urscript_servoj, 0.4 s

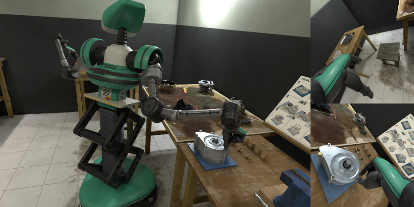R joints -41 24 106 78 83 -98 -68, -67 -688 105, 0 1 -100, 97 -24 0, 0, tips 13 37 125, 17 57 126, 7 45 71, -10 41 64, -22 40 58. L joints 5 50 79 90 59 -115 -44, 241 677 226, 0 0 -100, -100 0 0, 96, tips 15 12 123, 21 -106 124, 4 -106 125, -13 -107 122, -28 -104 102. Torso joints 200. Base. Camera -838 -746 581, 81 44 -39, 50 -86 6
servoj([-0.7175, 0.4107, 1.8523, 1.3661, 1.4461, -1.7181, -1.1920]) # right
rq_move(255) # right
set_thumb([0.013, 0.037, 0.125]) # right
set_index([0.017, 0.057, 0.126]) # right
set_middle([0.007, 0.045, 0.071]) # right
set_ring([-0.010, 0.041, 0.064]) # right
set_little([-0.022, 0.040, 0.058]) # right
servoj([0.0851, 0.8735, 1.3767, 1.5733, 1.0246, -2.0091, -0.7633]) # left
rq_move(0) # left
set_thumb([0.015, 0.012, 0.123]) # left
set_index([0.021, -0.106, 0.124]) # left
set_middle([0.004, -0.106, 0.125]) # left
set_ring([-0.013, -0.107, 0.122]) # left
set_little([-0.028, -0.104, 0.102]) # left
set_torso([0.200])
set_base([0.000, 0.000, 0.0000])

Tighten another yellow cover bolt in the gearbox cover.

rq_move(238) # right
set_thumb([0.016, 0.031, 0.124]) # right
set_index([0.015, 0.061, 0.126]) # right
set_middle([0.007, 0.045, 0.070]) # right
set_little([-0.021, 0.040, 0.058]) # right
